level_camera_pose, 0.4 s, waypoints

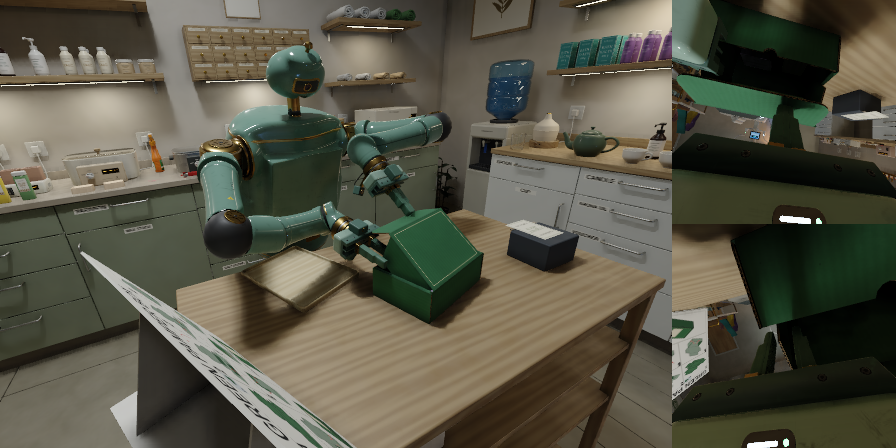R 94 342 612, 64 21 -74, 76 -4 65, 24. L 165 276 737, 50 66 -56, 74 1 67, 0. Camera 444, -2 38 92, 100 5 0
R524586403564521426576496565024 L541569434550566444574501567000

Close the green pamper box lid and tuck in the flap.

R512582402561541433574501567029
